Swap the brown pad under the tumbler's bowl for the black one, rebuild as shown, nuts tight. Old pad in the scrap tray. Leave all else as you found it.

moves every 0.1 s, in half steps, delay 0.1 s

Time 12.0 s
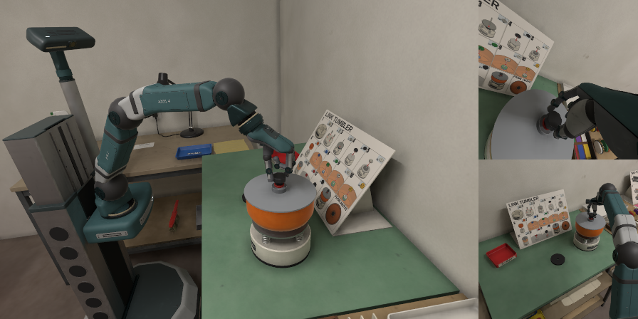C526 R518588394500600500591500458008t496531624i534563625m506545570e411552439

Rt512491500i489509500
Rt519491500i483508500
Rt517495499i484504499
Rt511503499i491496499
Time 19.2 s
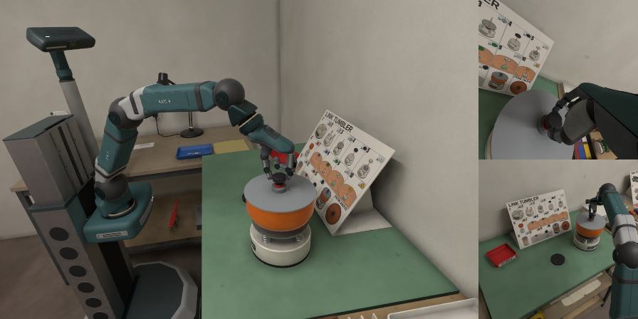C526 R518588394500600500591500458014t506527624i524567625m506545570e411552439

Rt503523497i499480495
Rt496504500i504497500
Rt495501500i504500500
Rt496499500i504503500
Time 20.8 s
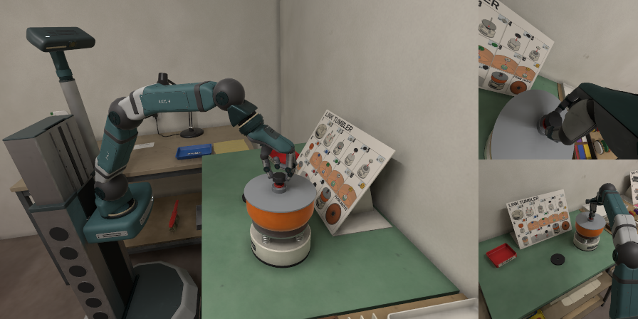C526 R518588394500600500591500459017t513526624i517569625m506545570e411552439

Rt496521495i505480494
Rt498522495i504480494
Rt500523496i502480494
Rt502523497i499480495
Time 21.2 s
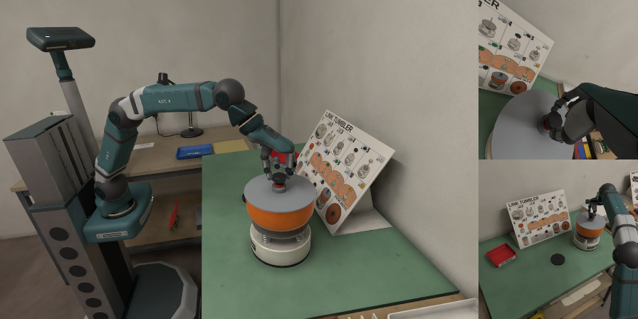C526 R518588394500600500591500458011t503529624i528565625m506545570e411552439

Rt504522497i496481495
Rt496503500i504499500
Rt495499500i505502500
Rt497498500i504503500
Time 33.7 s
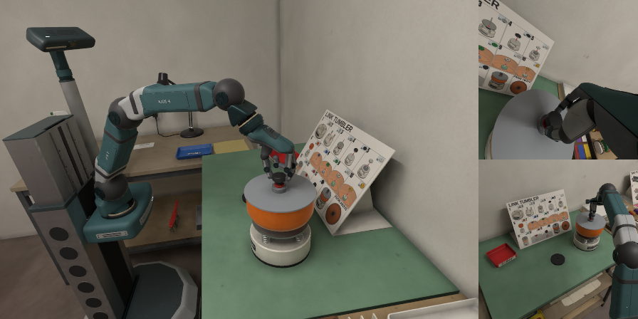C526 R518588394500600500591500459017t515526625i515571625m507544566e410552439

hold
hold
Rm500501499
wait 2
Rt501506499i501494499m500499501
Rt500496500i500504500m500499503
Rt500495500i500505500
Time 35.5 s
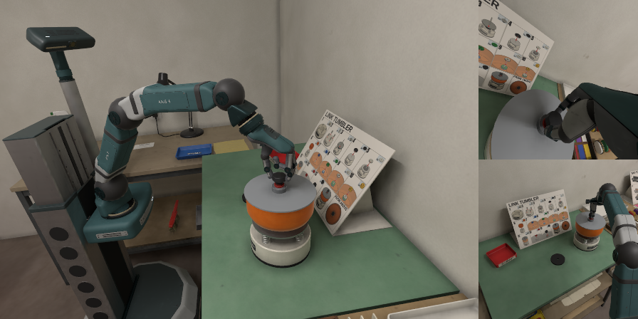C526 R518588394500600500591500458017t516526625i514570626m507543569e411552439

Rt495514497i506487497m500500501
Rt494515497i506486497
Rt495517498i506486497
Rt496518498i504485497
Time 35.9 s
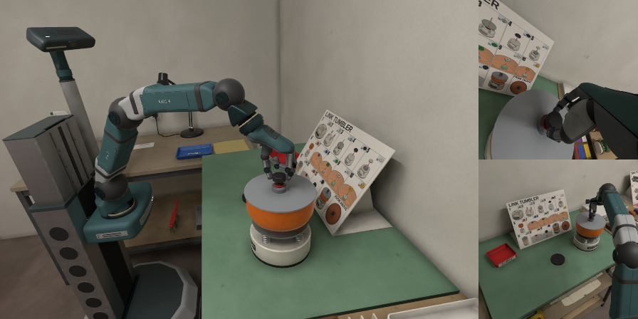C526 R518588394500600500591500458015t508526625i522569626m507543570e411552439

Rt498519498i503485497
Rt500518498i500485497
Rt495504500i504498500
Rt495500499i505502500
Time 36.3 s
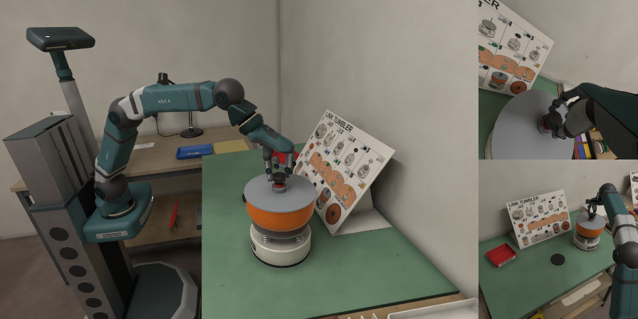C526 R518588394500600500591500458006t499532625i531563626m507543570e410552439

Rt496499499
Rt501496500i500506500
Rt509491501i491509500
Rt517490501i483510500
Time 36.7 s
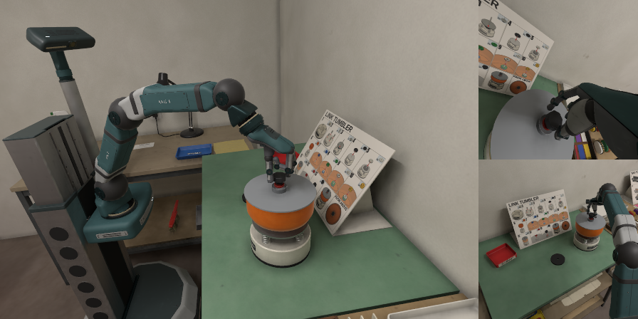C526 R518588394500600500591500458011t496530624i534567626m507543570e411552439

Rt519493500i482507500
Rt513499499i488500499
Rt506507498i495492499
Rt502514498i500486498
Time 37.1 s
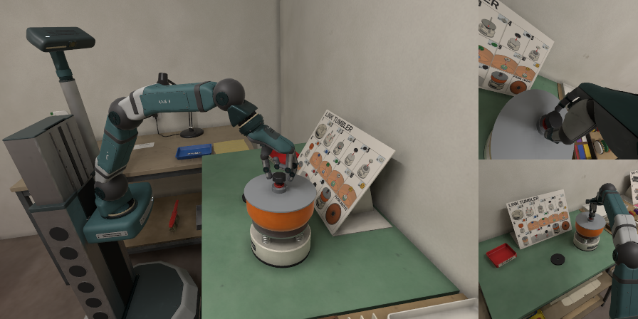C526 R518588394500600500591500458021t516523625i515574625m507543570e411552439

Rt498514498i502486498
Rt497513498
Rt496513497i503488497
Rt496514497i505487497
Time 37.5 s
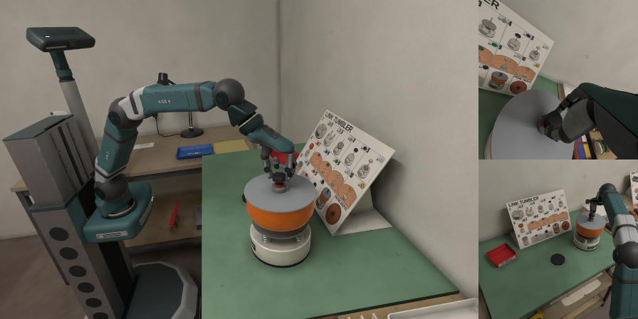C526 R518588394500600500591500458016t515526625i515570625m507543570e411552439

Rt495515497i506487497
Rt494516497i506486497
Rt495518498i505485497
Rt497518498i504484497
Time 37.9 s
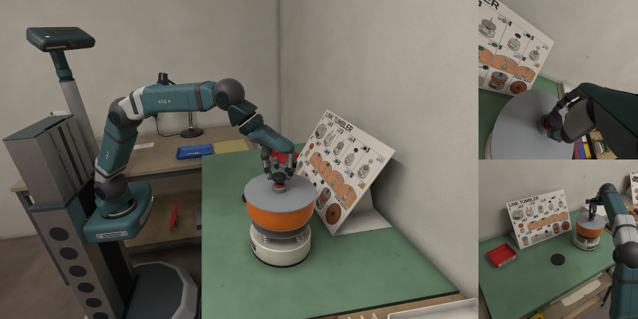C526 R518588394500600500591500458014t506527625i523568626m507543570e411552439

Rt500518498i502485497
Rt495505500i504497500
Rt495502499i504500500
Rt495500499i504503500
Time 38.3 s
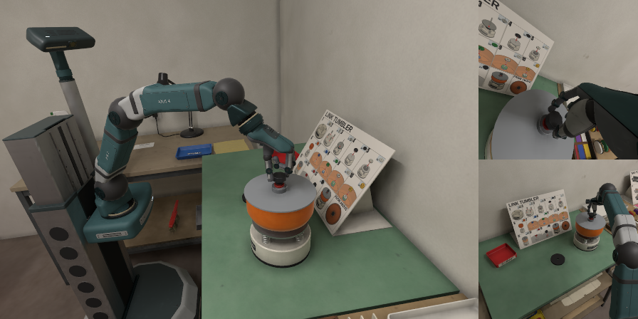C526 R518588394500600500591500458007t498531625i532563626m507543570e411552439

Rt498498500i502504500
Rt506493501i495508500
Rt515490501i486510500
Rt519491500i481508500
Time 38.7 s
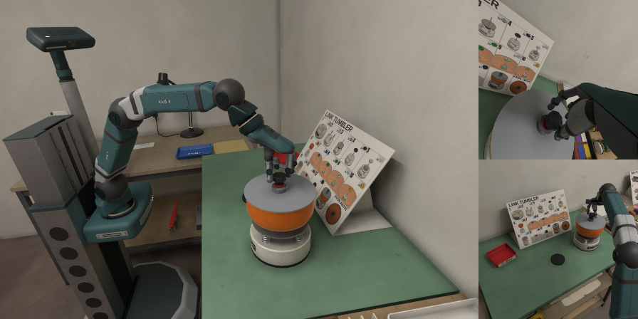C526 R518588394500600500591500458013t498528625i531569626m507543570e411552439

Rt515496499i485503499
Rt509504499i493495499
Rt504512498i499488498
Rt501515497i501485498
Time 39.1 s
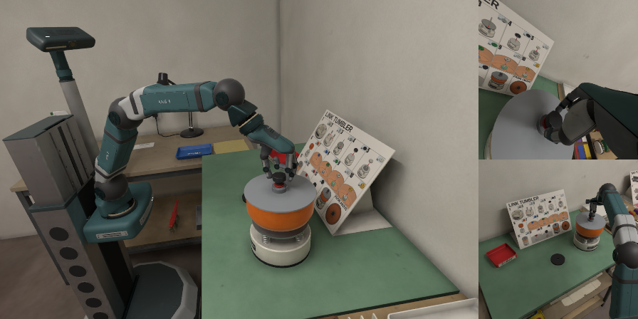C526 R518588394500600500591500458019t516524625i515572625m507543570e411552439

Rt498513497i502487498
Rt497513498i503488498
Rt496513497i504488497
Rt495515497i505487497
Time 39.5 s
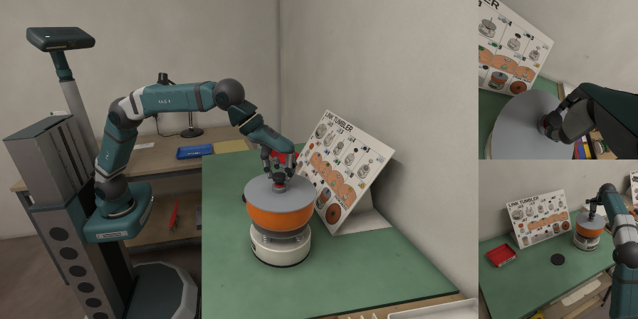C526 R518588394500600500591500459017t514525625i516570625m507543570e411552439

Rt494516497i506486497
Rt495517498i506486497
Rt496518498i505485497
Rt499519498i503485497
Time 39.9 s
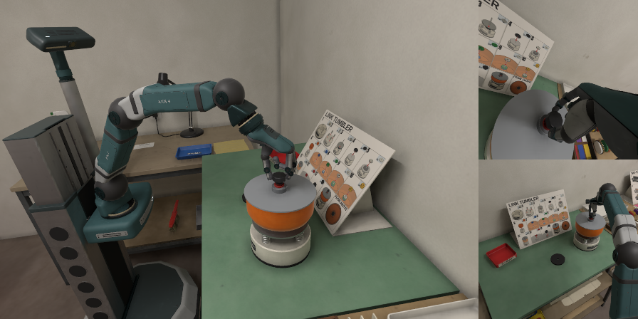C526 R518588394500600500591500458013t505528625i525567625m507543570e410552439

Rt501518498i500485497
Rt496503499i504499500
Rt495500499i504502500
Rt496498499i504504500
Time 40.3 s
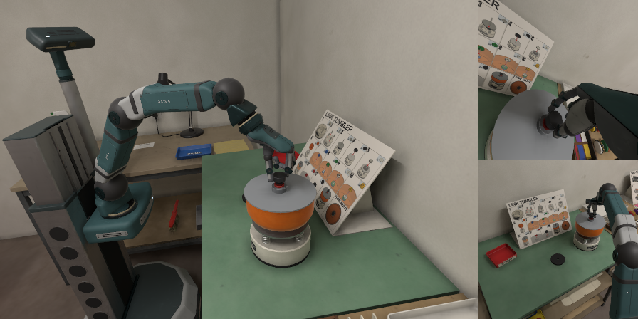C526 R518588394500600500591500458007t498532625i532563625m507543570e410552439

Rt502495500i498507500
Rt511491501i489509500
Rt518490501i482509500
Rt518493500i483506500
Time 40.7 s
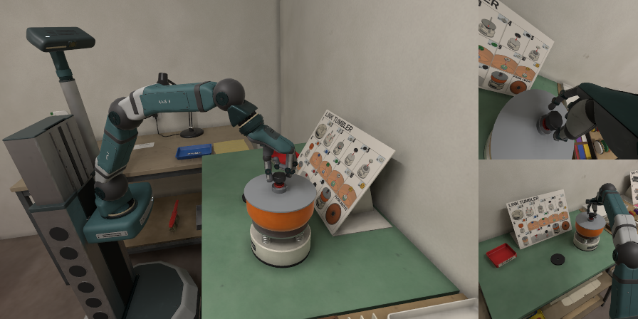C526 R518588394500600500591500458017t502526625i528571626m507543570e411552439

Rt512501499i490499499
Rt505509498i497490499
Rt502515498i501485498
Rt498514498i502487498
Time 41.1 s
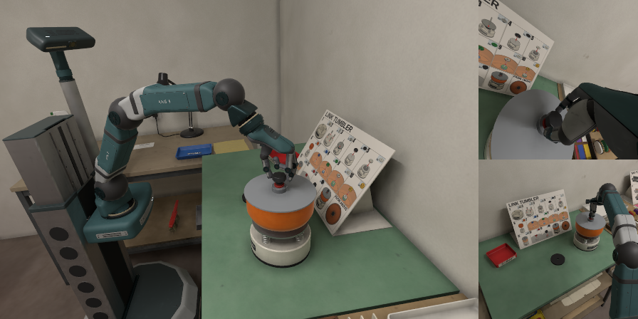C526 R518588394500600500591500458018t516525624i515571625m507543570e411552439

Rt497513498i502488498
Rt496513497i503488497
Rt495514497i505487497
Rt494515497i506486497
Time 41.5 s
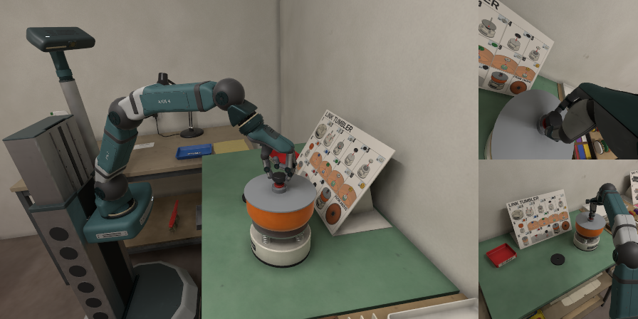C526 R518588394500600500591500458016t514525625i516570625m507543570e411552439

Rt494517498i506486497
Rt496518498i505485497
Rt497519498i503485497
Rt500518498i501485497
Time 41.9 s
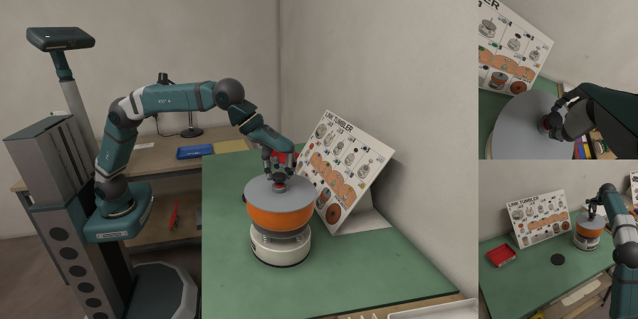C526 R518588394500600500591500458011t503529625i527566626m507543570e411552439

Rt495505499i504497500
Rt495502499i504501500
Rt495500499i504503500
Rt500497500i501505500
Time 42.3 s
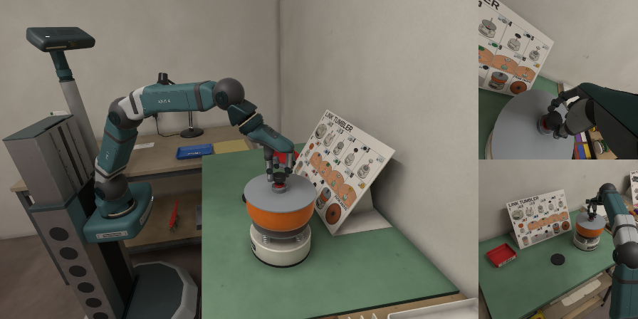C526 R518588394500600500591500458007t496532624i533564626m507543570e411552439

Rt507492501i493508500
Rt516490501i485509500
Rt519492500i481507500
Rt515497499i487502499
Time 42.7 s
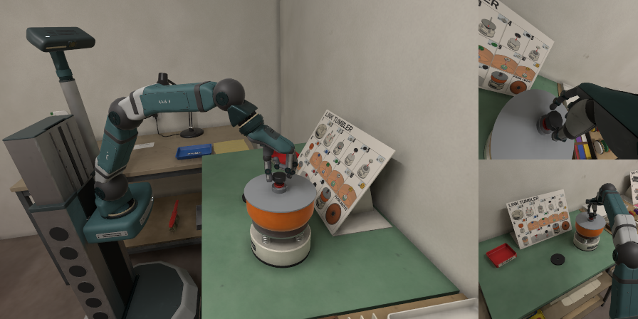C526 R518588394500600500591500458019t506524625i524573626m507543570e411552439

Rt508506498i494494499
Rt503512498i500487498
Rt501515497i501486498
Rt498513498i502487498
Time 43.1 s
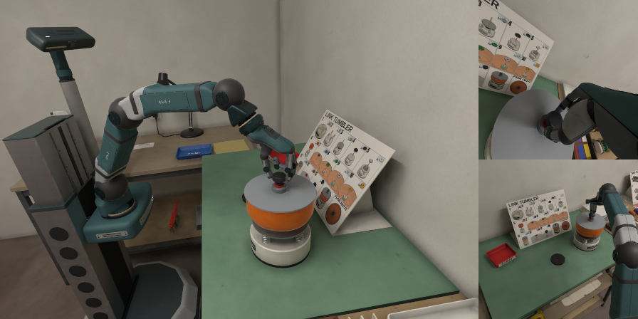C526 R518588394500600500591500459017t516525624i515571625m507543570e411552439

Rt496513498i503488498
Rt495514497i505487497
Rt495515497i506487497
Rt494516497i506486497
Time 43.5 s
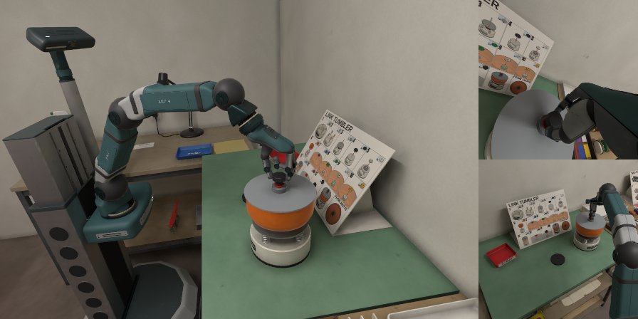C526 R518588394500600500591500458016t512526625i518570626m507543570e411552439

Rt495517498i505485497
Rt496518498i503485497
Rt499519499i502485497
Ri499486496
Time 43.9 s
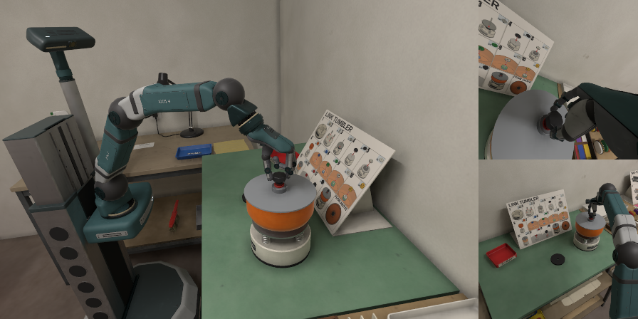C526 R518588394500600500591500458010t502529625i528565626m507543570e411552439

Rt496503499i505499500
Rt496500499i505502500
Rt496498499i503504500
Rt503494500i496508500
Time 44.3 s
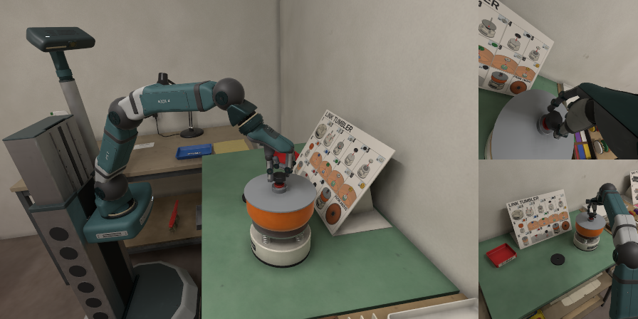C526 R518588394500600500591500458007t496532624i534564625m507543570e411552439

Rt512490500i487510500
Rt519490500i481509500
Rt517495500i484504500
Rt511502499i492497499
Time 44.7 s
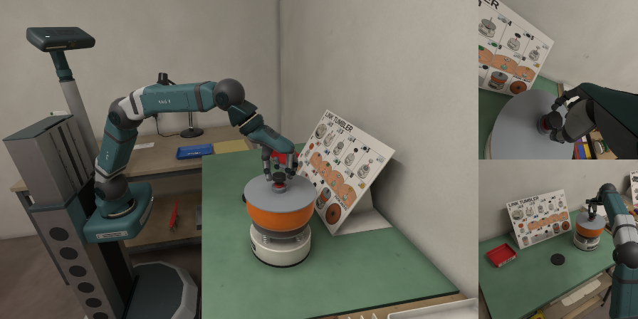C526 R518588394500600500591500458022t510523625i520575626m507543570e411552439

Rt504510499i498489499
Rt501515498i501485498
Rt498513498i502487498
Rt497513497
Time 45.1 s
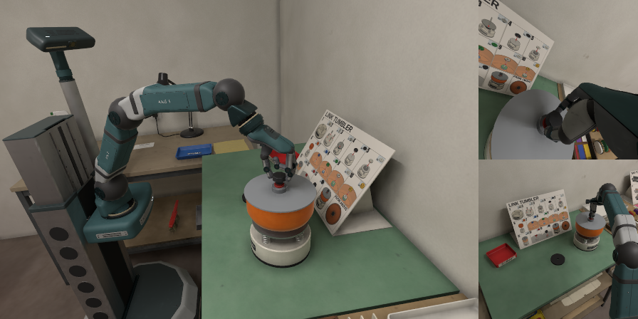C526 R518588394500600500591500459017t516525625i514571625m507543570e411552439

Rt496513497i504487497
Rt495514497i505487497
Rt494515497i506486497
Rt494517498i506485497
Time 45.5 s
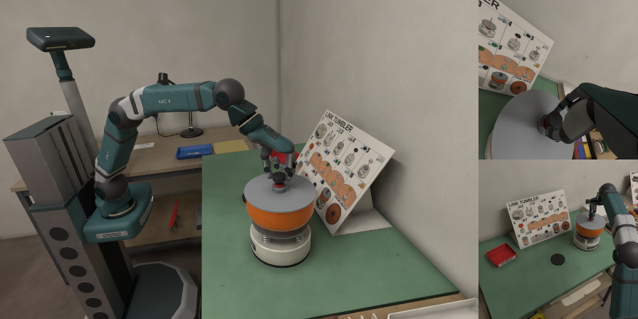C526 R518588394500600500591500458016t511526625i519570626m507543570e411552439

Rt496518498i505485497
Rt498519499i503485497
Ri500485496
Rt496504499i504498500
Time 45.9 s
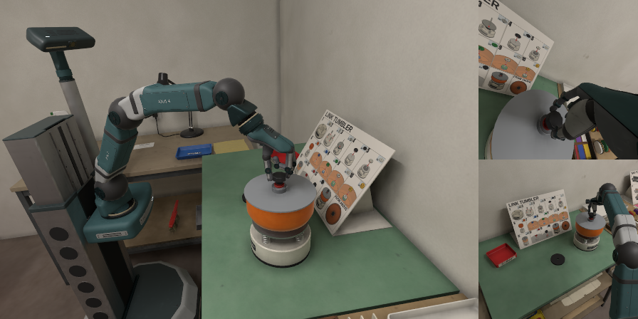C526 R518588394500600500591500459008t500531625i530564626m507543570e411552439

Rt496500499i505501500
Rt495499499i504503500
Rt500496500i499506500
Rt509492500i491509500
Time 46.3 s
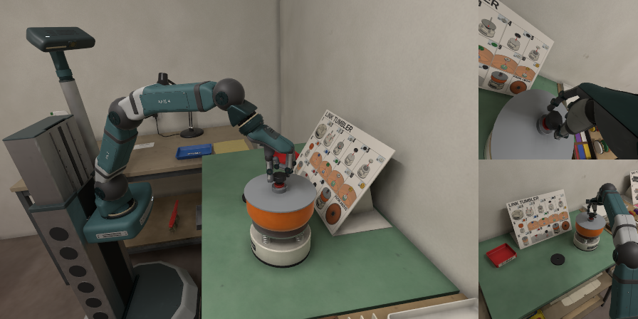C526 R518588394500600500591500458008t495531624i535565625m507543570e411552439

Rt517490501i483509500
Rt519492500i482506500
Rt513499499i488500499
Rt507507498i496492499
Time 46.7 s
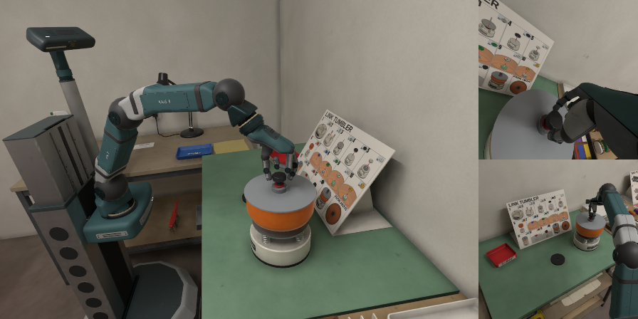C526 R518588394500600500591500458022t513522625i517575626m507543570e411552439

Rt502514497i500486498
Rt498514498i502486498
hold
Rt497513498i504488498
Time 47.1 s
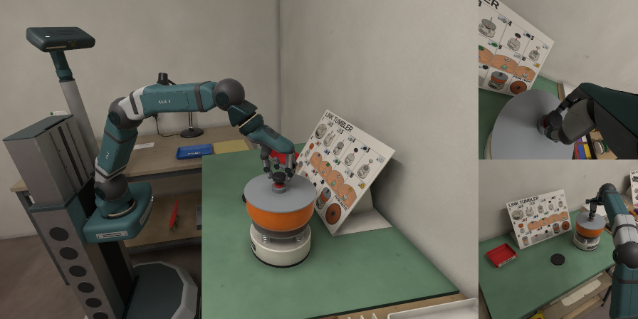C526 R518588394500600500591500459017t515525625i514570625m507543570e411552439

Rt496514497i505487497
Rt495515497i506487497
Rt495516497i506486496
Rt496518498i505485497
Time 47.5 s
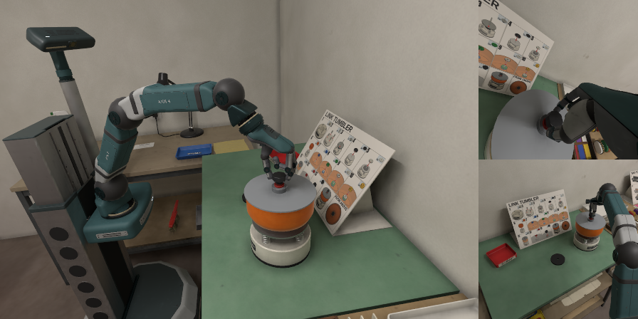C526 R518588394500600500591500458015t509526625i521569626m507543570e411552439

Rt497518498i503485497
Rt499518498i501485497
Rt495505500i504496500
Rt496502499i505500500
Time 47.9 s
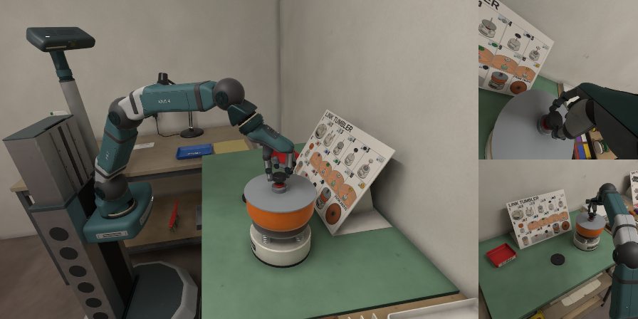C526 R518588394500600500591500459007t499531625i530564625m507543570e411552439

Rt496500499i505502500
Rt499498500i502504500
Rt505493500i494508500
Rt514490501i486510500
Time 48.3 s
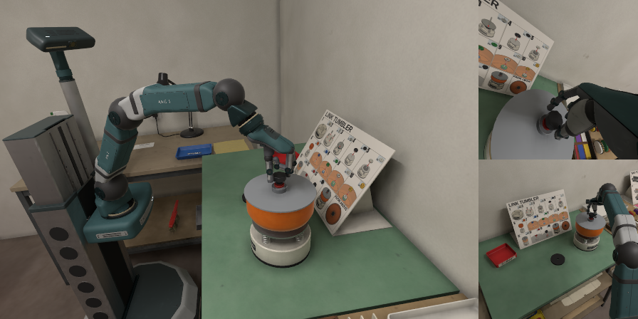C526 R518588394500600500591500458010t495530624i535566626m507543570e411552439

Rt519491500i481508500
Rt516496500i486503500
Rt509504499i493495499
Rt504512498i499488498
